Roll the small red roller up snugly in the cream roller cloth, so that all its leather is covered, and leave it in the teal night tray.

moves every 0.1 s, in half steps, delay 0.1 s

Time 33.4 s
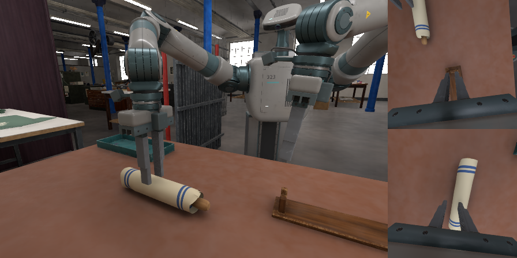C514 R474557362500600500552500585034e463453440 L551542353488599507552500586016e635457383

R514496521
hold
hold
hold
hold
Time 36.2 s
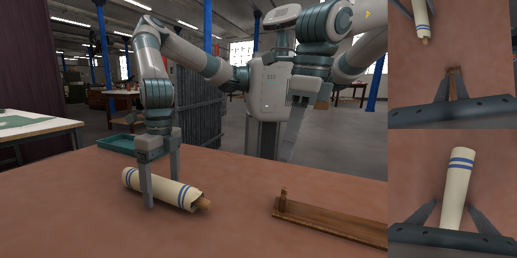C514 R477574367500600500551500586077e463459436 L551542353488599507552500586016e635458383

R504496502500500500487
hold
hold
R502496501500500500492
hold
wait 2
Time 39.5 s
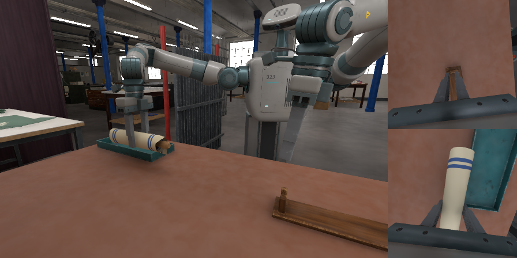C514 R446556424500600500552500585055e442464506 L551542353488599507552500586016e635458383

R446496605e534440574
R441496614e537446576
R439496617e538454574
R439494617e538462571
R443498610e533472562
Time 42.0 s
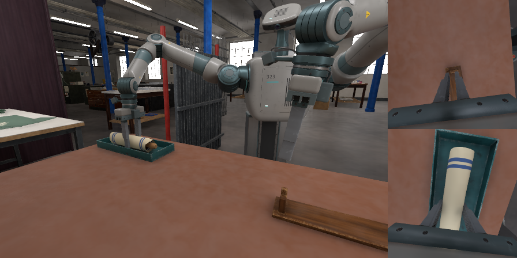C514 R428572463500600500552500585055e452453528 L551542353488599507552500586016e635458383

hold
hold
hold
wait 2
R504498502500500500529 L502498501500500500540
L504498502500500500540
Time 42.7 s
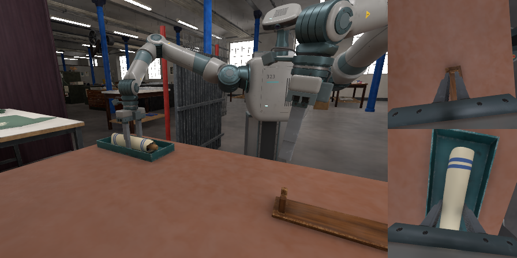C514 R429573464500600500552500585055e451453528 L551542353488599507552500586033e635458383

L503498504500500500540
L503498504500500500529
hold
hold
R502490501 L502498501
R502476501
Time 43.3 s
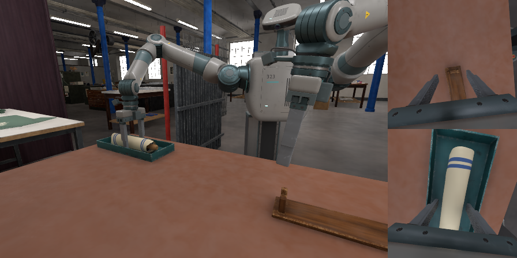C514 R429573464500600500552500585084e451453528 L551542353488599507552500586085e635458383

R501460503
R501446503
R501430503
R502410501
R502394501
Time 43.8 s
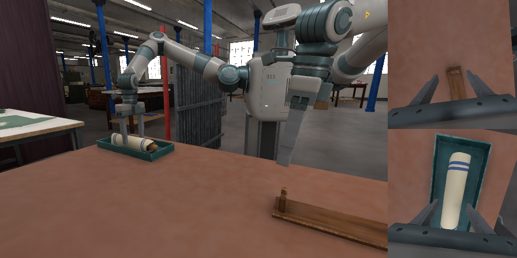C514 R429565464500600500552500585084e454450530 L550542353488599507552500586085e635458383

R504384502
R504390502
R504404502
R502432501
R502462501
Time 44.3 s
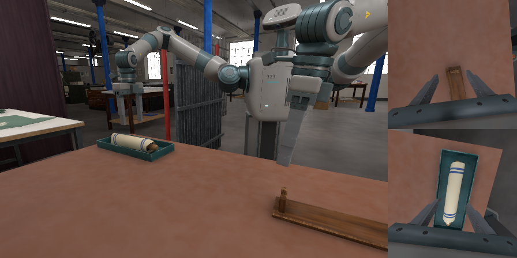C514 R429541464500600500552500585084e462441536 L551542353488599507552500586085e635458383

hold
hold
hold
hold
hold
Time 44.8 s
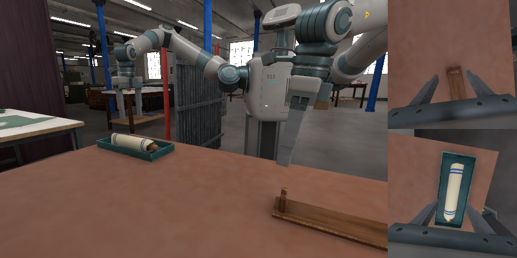C514 R429538464500600500552500585084e463440536 L550542353488599507552500586085e635458383

hold
hold
hold
hold
hold
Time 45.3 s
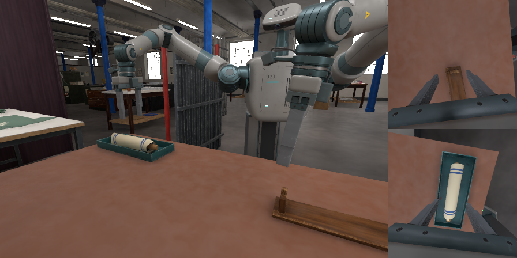C514 R429538464500600500552500585084e463440536 L550542353488599507552500586085e635458383

done
